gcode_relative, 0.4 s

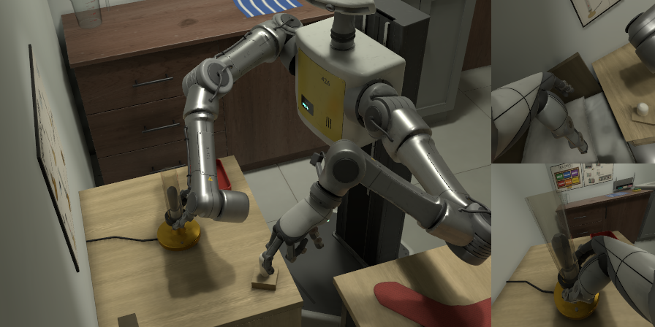R 607 40 79, 60 -37 -71, -52 -85 0, 57, tips 13 14 134, 26 87 136, 7 88 135, -11 44 72. L 506 446 251, 0 0 -100, -100 0 0, 104, tips 9 10 133, 26 -112 135, 6 -113 135, -11 -44 72. Base. Camera 984 1162 1228, -36 -68 -64, -86 50 -5

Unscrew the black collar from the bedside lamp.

T1 G91 G1 X0.1 Y-1.0 Z-0.2 A-0.4 B-0.2 C-0.5 S38.2
T1 M100 (thumb) 0.5 19.0 -3.2
T1 M100 (index) -0.9 -7.9 -0.9
T1 M100 (middle) -0.6 -8.8 -1.9
T1 M100 (ring) 0.0 0.0 -3.1
